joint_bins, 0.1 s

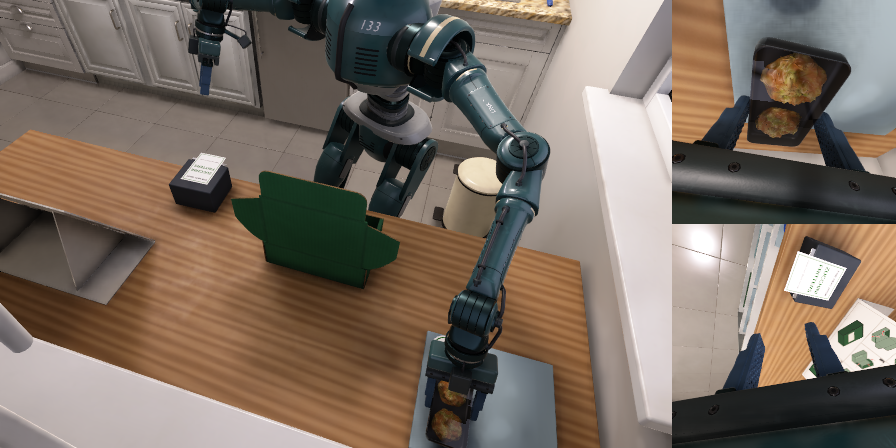R joints 78 62 -59 130 -100 101 -87, 404 -238 1055, 34 0 -94, 46 87 17, 45. L joints 78 66 -101 51 88 -50 16, 515 658 850, 29 26 -92, -46 88 10, 70. Torso joints 400. Base. Camera 852 670 1621, -48 -45 -75, -71 70 3

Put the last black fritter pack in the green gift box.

128 128 128 128 128 128 128 104 137 140 131 147 121 118 127 154 128 128 128 128
